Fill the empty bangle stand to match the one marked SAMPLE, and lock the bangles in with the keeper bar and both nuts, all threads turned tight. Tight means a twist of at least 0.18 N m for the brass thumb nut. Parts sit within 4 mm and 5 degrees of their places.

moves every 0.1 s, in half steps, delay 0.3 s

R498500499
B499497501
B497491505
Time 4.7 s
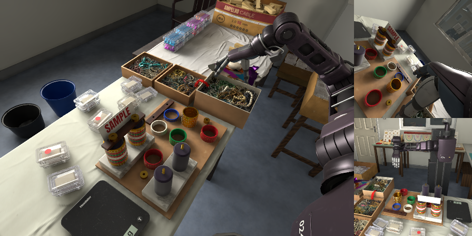C547 R551597388500600500405500532081t513490603i518589604m503590605r489590602l476588586e630584366

B494481510
R502500501 B491472514
B488463518
B486456522
B484450526
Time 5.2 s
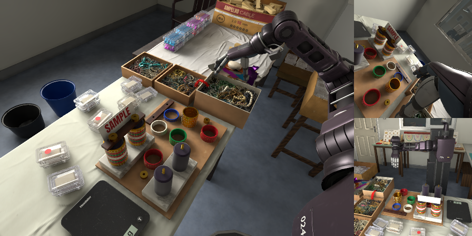C547 R551597392500600500405500530081t513490603i518589604m503590605r489590602l476588586e631584369

B483446527
B483444528
B483442529
B483443529
B483445528
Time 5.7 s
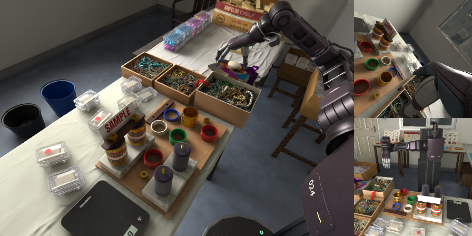C547 R556597410500600500402500521081t513490603i518589604m503590605r489590602l476588586e636584393

B484449526
B486455522
B488463519
B491472515
B493480510
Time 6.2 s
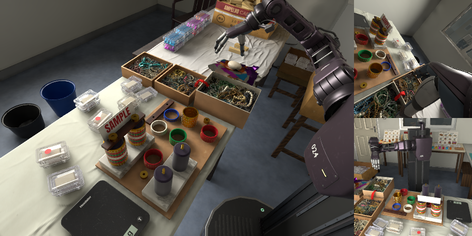C547 R557597429500600500401500512081t513490603i518589604m503590605r489590602l476588586e639584422

B496490505
hold
hold
hold
hold
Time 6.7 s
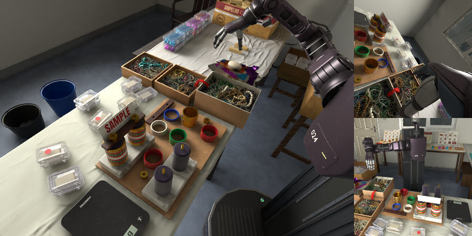C547 R557597439500600500400500507081t513490603i518589604m503590605r489590602l476588586e639584436

hold
hold
hold
hold
hold
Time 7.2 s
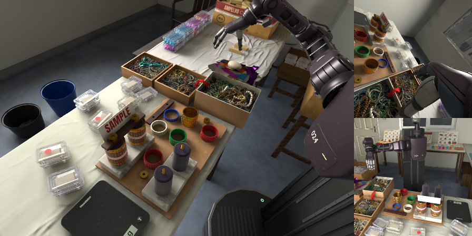C547 R557597438500600500400500507081t513490603i518589604m503590605r489590602l476588586e639584436

R498504496498498499500
R496508495496498500500
R494514494494496499500e493510500
R494520491489494498500e493516500
R490524489487492499500e490518501
R488530485485492498500e490520501
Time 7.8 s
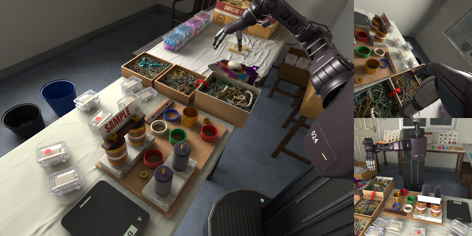C547 R557598438500600498400500506081t513490603i518589604m503590605r489590602l476588586e639584436

R483534482483490497500e486524501
R480538479482488498500e481526500
R478542475479486499500e481526500
R478544470478484498500e477530500
R476544467475482499500e474526500
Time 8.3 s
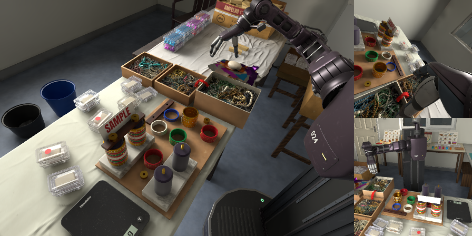C547 R554605435503599486400503499081t513490603i518589604m503590605r489590602l476588586e636589436

R473544464475482499500e472528499
R470544461477482500500e468528499
R468542457477482500500e463526499
R469540455477482500500e462526498
R469538455478482501500e459522498
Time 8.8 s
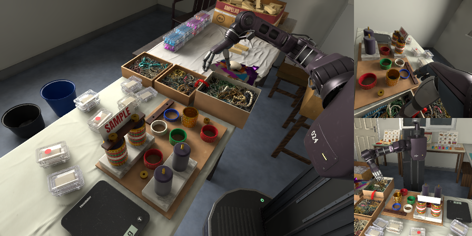C547 R548617427508594466401502484081t513490603i518589604m503590605r489590602l476588586e630596436

R467538454478482501500e459518498
R469536455481482500500e457514497
R470532458483484501500e457510497
R470530458486484501500e457508497
R471528463487486499500e457504497
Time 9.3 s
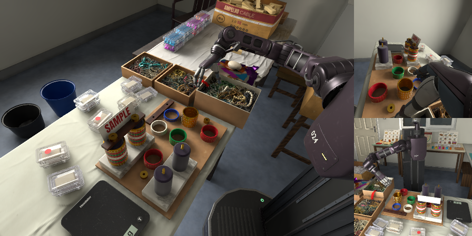C547 R540627415516585450406497467081t513490603i518589604m503590605r489590602l476588586e619601436

R475526468488488500500e462500498
R477524472493490500500e463496499
R479522478496492500500e465492500
R480520483496492500500e468490499
R484518488497494501500e469488500
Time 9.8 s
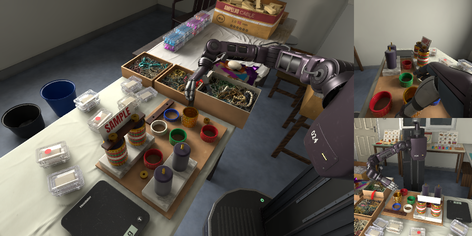C547 R533634406523578442411493455081t513490603i518589604m503590605r489590602l476588586e608603435

R486516492500496500500e477488500
R487514494500496500500e475488499
R488512497e479488499
R490510501e484488500
R493508503503500499500e490486501
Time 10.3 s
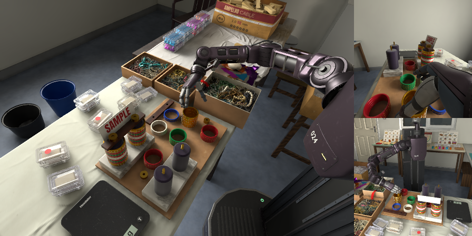C547 R528640401528575441415491448081t513490603i518589604m503590605r489590602l476588586e599601435

R495504501e488492500
R495504501503500499500e491494499
Re493496500
R498500499502500501500
hold
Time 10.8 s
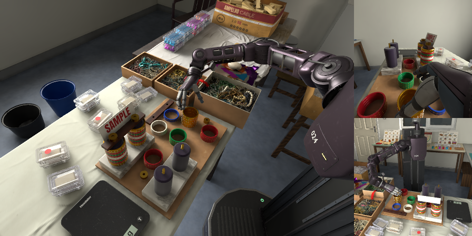C547 R525643402529576442415492447081t513490603i518589604m503590605r489590602l476588586e595598435

hold
R501500498
hold
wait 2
R502498497
hold
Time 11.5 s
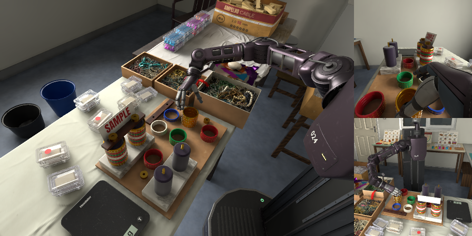C547 R525643402529576442415492447081t513490603i518589604m503590605r489590602l476588586e594597435

R502498497
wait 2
R498522499500498500500t500504501i500496501m500495500r500495500l500497502
R497544501t500506502i500497501m500498500
R497548501t500524504i500487503m500492501
R500538500t500501500i500499500m500498500
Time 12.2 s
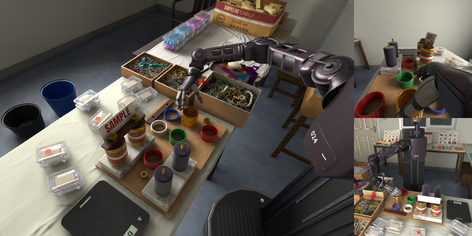C547 R525643402529576442416492447081t513490603i518589604m503590605r489590602l476588586e594597435

R501520498
hold
R501500498
hold
Rt501507500m500494500
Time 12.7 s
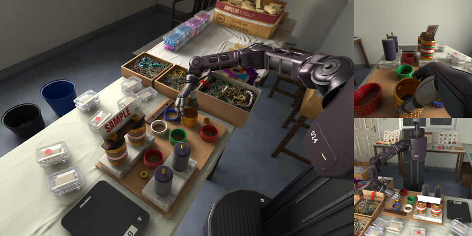C547 R525653402530576442416492446069t513501606i518581606m503584606r490585602l476585588e592602433

Rt502509500m500492500
hold
hold
Rt500504500m500495500
Rt500505500m500493499
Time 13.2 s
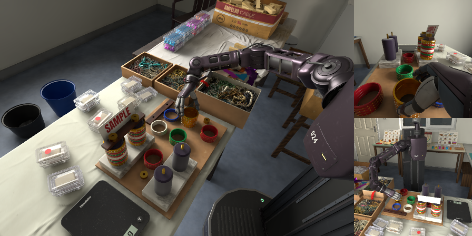C547 R525653402530576442416492446070t514500605i518585605m503580605r490585602l476585588e592602433

Rt500507501m500492499
Rt500508501m500491499
Rt500510501m501490499
Rt500511501m501490500
hold
